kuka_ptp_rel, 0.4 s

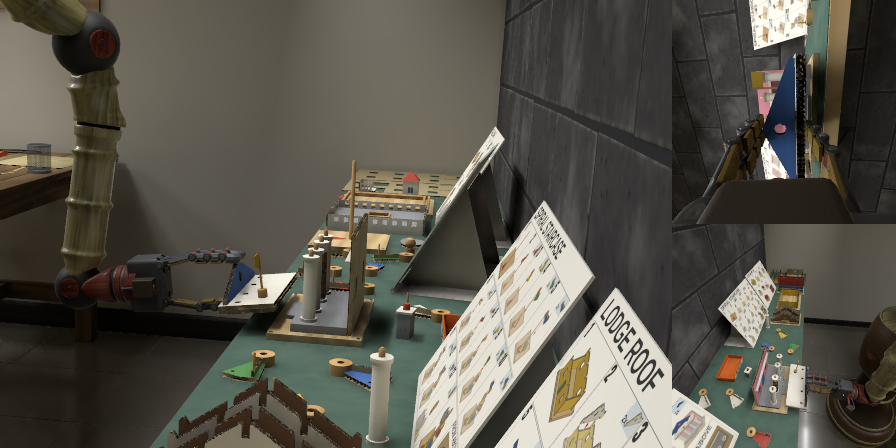R joints -33 49 67 72 54 -102 96, 576 89 61, 93 -34 12, 11 -4 -99, 63. Torso joints 261. Camera 420 -1356 441, 22 96 -19, 98 -21 4

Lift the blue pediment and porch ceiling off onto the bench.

PTP_REL {A1 -0.08, A2 1.76, A3 -0.14, A4 -1.57, A5 0.08, A6 -0.02, A7 0.04}
GRIP(61.2)
